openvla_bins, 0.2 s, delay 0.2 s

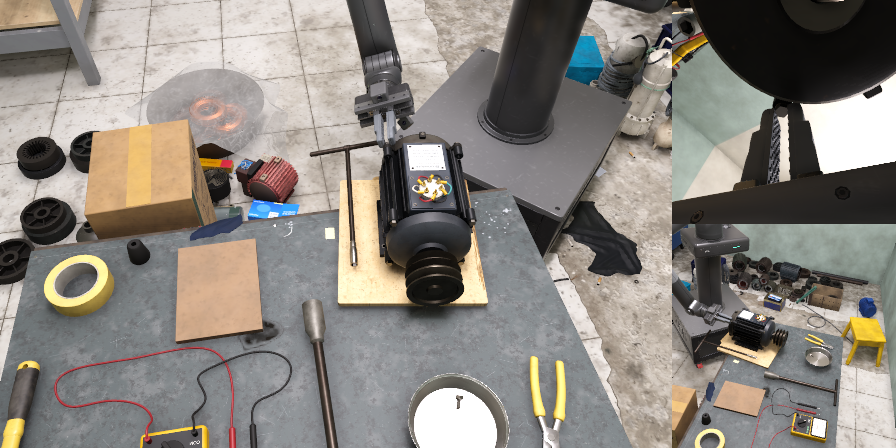R 94 -160 1034, -2 78 -62, 94 -20 -28, 10. Camera 871, -1 -62 -78

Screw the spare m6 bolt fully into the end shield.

127 128 128 128 180 87 17
